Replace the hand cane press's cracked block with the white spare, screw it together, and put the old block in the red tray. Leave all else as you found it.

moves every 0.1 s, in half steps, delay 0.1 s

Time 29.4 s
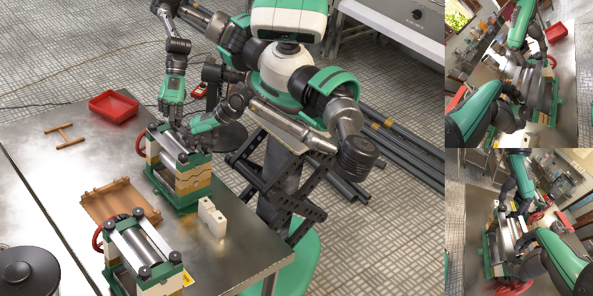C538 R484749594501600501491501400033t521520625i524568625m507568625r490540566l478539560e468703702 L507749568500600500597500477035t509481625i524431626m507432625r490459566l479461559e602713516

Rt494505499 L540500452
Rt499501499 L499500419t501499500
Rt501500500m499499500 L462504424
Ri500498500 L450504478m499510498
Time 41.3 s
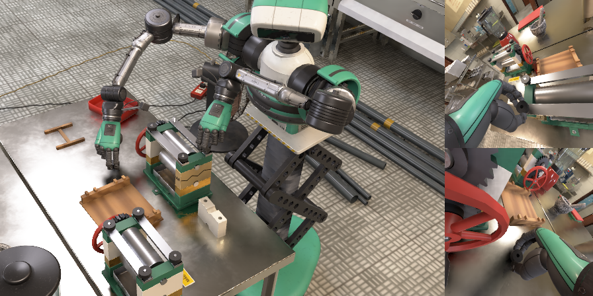C538 R436795592500600501496501400021t514529624i524565625m506565625r490543556l478542551e462721690 L510748564501600499527500596020t514470623i524434626m506437624r490459558l479460552e576687529

Lt506488497i498511497m500502499r500499499l500499499
Lr500499499l500499499
hold
Rt503515495m499493497 Lt505485495r500499499
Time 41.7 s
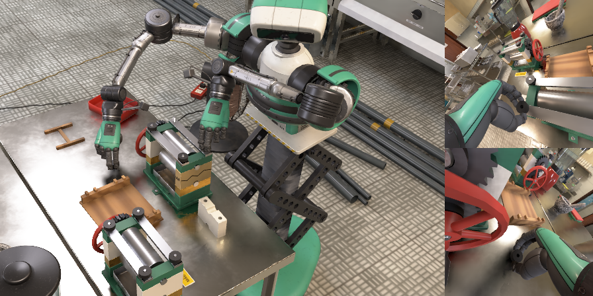C538 R436795592500600501496501400021t514529624i524565625m507566626r490543556l478542551e462721690 L510748564501600499525501597020t515471624i523434626m506438624r490458557l478459551e576686530

L495498503t505483495i499512496m500503499r500499499
L498496501t505481494i499515496m500505499
L500496500t506479493i498516495m500506498
L500492500
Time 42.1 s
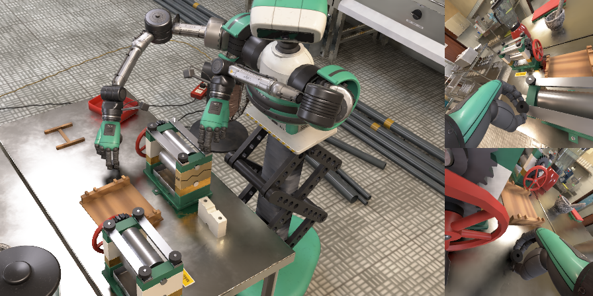C538 R435795592500600501496501400021t515529624i524565625m506565625r490543556l478542551e462721690 L510747564501600499525501597019t515470624i524435626m506438624r490457556l478458551e576686529

L500488500t505481494i498514496m500504499
L498484501t504482494i499513496m500503499e505490504
L499484503t503486496i499511497m500501500e507482507
L501486502t502491498i499509498m500499501e509478511
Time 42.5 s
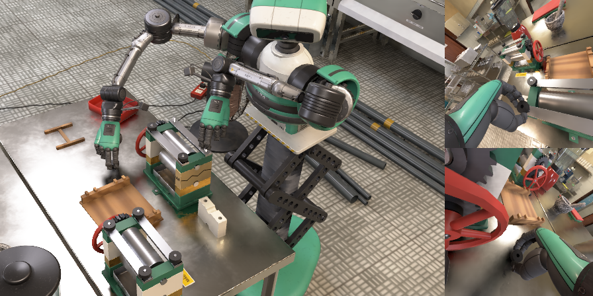C538 R435795592500600501496501400021t515529624i524565625m506565625r490543556l478542551e462721690 L510745564501600499525500597019t516470624i524434626m506439624r490457556l478458551e577684530

L501488502t502492499e508480509
L500492500t502493499i498509498m500499500
Lt501494499i498508498m500501499
Lt501497499i499506498m500499499r500500501l500500501
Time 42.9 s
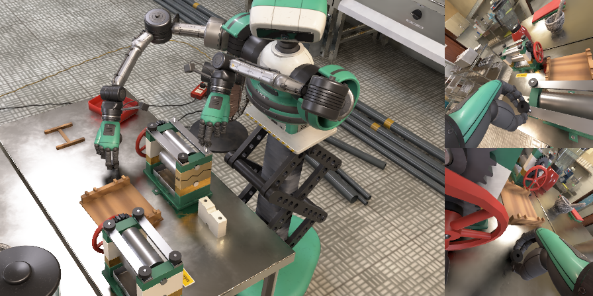C538 R435795592500600501496501400021t515529624i524565625m506565625r490543556l478542551e462721690 L510743564501600499525500597021t516472624i524434626m506437625r490457556l478458551e578682531

Lm500499500r500501503l500501502
L501496502l501501503
L501478502t501493499m500501500
L500458500t501491498i499506499
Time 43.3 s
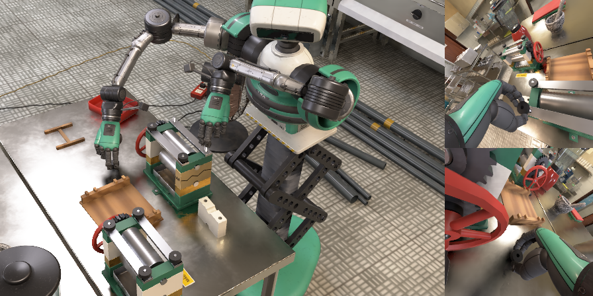C538 R435795592500600501496501400021t515529624i524565625m506565625r490543556l478542551e462721690 L510743564502600500525500597023t516473624i524435625m506437625r490458559l479459553e579681531

L499440496501502502500r500499499l500500499
L501440490500510500500l500499498e532478505
L496482472500532500500t501494499e548502485
L492532452500554500500e562538459
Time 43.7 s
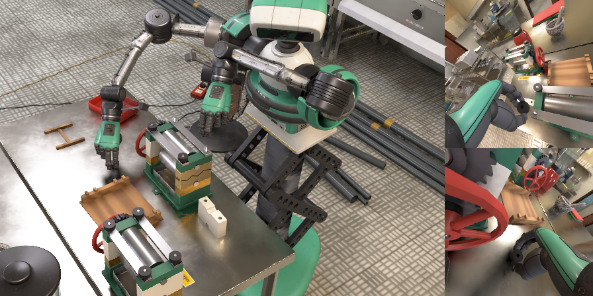C538 R435795592500600501496501400021t515529624i524565625m506565625r490543556l478542551e462721690 L509732562501600499535500594021t515472624i524434626m506438624r490458558l478459552e585679531

L491566439500566500500e571568444
L490574435499568503500t502493498e577574449
L491578436499568503500r499500499
L494576440498568501500t502492498i499507498m500501500
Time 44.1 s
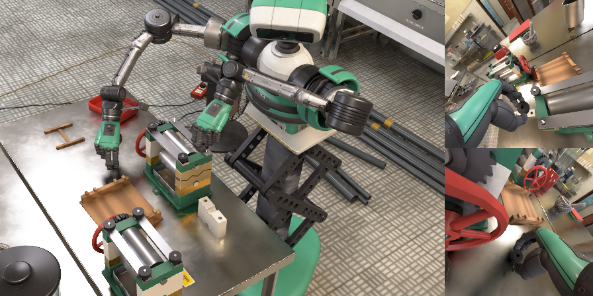C538 R435795591500600501496501400021t515529624i524565625m506565625r490543556l478542551e462721690 L507744551501600500569500572021t515472624i524435626m506438624r490458558l478459552e599693521

L494578440500570500500t501491498i499508498
L492578438501568502500t502488497i499509497m500503499r500499499
L491578436501568502500l500500499
L492578438500568500500i498510497e524540496
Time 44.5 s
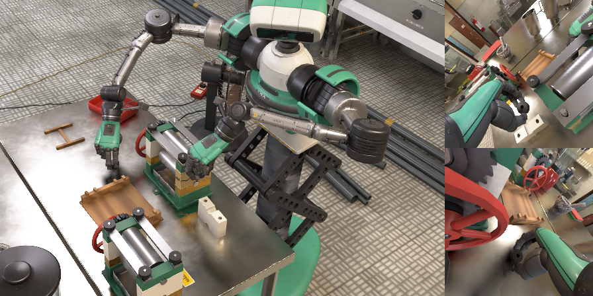C538 R435795592500600501496501400021t515529624i524565625m506565625r490543556l478542551e462721690 L505759539501600500595499532020t515472624i524435626m506439624r490457557l478458552e610707518

L491576439500570500500r500500499e507530496
L491576439501568502500
L491576436501566502500
L492578441499562503500
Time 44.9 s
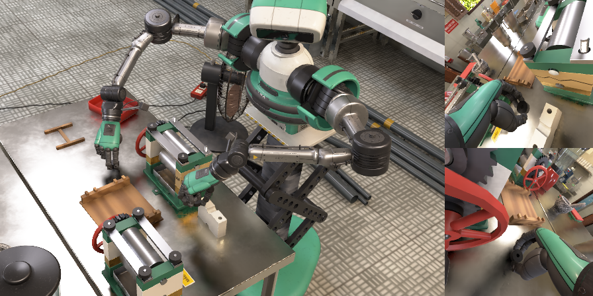C538 R435795592500600501496501400021t515529624i524565625m506565625r490543556l478542551e462721690 L503775526501600501599499484020t515472624i524435626m506439624r490457556l478459551e609714517

L495576460499544503500
L498572482498524501500
L501556494498510501500
L502538499t502489498i499509498
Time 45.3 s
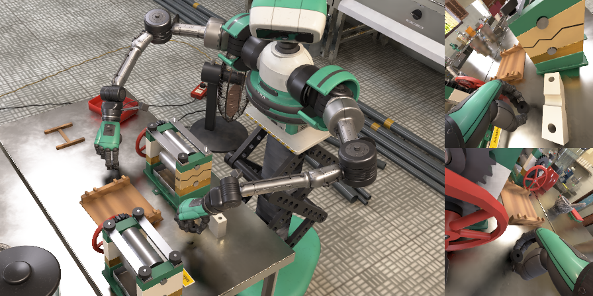C538 R435795591500600501496501400021t515529624i524565625m506565625r490543556l478542551e462721690 L501790519500600501591500459020t515472624i524435626m506439624r490457556l478459551e603721516

L501520502t501491498i499508498m500501500
hold
Rt503516495i498490497m500495498 Lt501492498i499507498m500499500
hold
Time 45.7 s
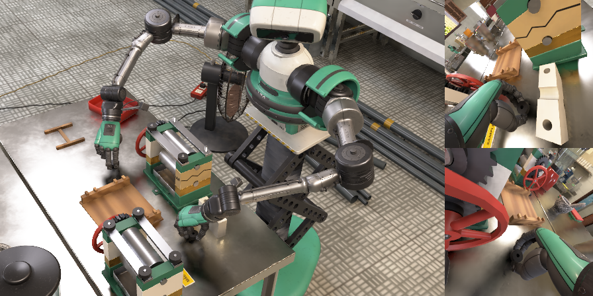C538 R436795592500600501496501400021t515529624i524565625m506565625r490543556l478542551e462721690 L501793519499600501591501458020t515472624i524435626m506439624r490457556l478459551e603721516

Rt502512497i498493498m500496499 Lt501494499i499505499
Rt500504499i500497499m500499499 Lt501498500i500501500m500501500
Rt499499500i501500500m500501500 Lt500501500i500499500m500501500
Ri501501500m500501500 Lt500501500i500499500m500499500
